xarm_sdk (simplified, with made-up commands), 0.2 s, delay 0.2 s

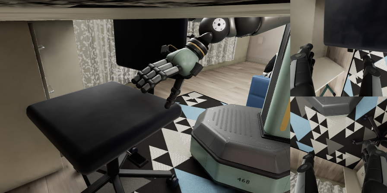R 409 6 568, 0 0 -100, 0 100 0, 126, tips 0 -75 145, 23 74 147, 0 74 147, -23 74 147. L 302 543 574, 50 48 -72, -25 -71 -65, 126, tips 0 76 145, 23 -74 147, 0 -74 147, -23 -74 147. Camera 129 976 767, 40 -83 -39, -90 -43 -1
right.set_servo_cartesian([409.5, 5.6, 568.2, -179.9, -0.1, -180.0])
right.set_gripper_position(850)
right.move_thumb(0.0, -75.3, 145.1)
right.move_index(23.0, 73.6, 146.7)
right.move_middle(0.0, 73.6, 146.8)
right.move_ring(-23.0, 73.6, 146.7)
left.set_servo_cartesian([301.6, 543.2, 573.9, -137.8, -13.4, -31.5])
left.set_gripper_position(850)
left.move_thumb(0.0, 75.7, 144.9)
left.move_index(23.0, -74.1, 146.5)
left.move_middle(0.0, -74.1, 146.5)
left.move_ring(-23.0, -74.1, 146.5)

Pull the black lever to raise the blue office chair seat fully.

right.set_servo_cartesian([409.7, 5.6, 568.1, -179.9, 0.0, -180.0])
left.set_servo_cartesian([285.4, 563.2, 558.8, -121.3, -12.1, -44.1])
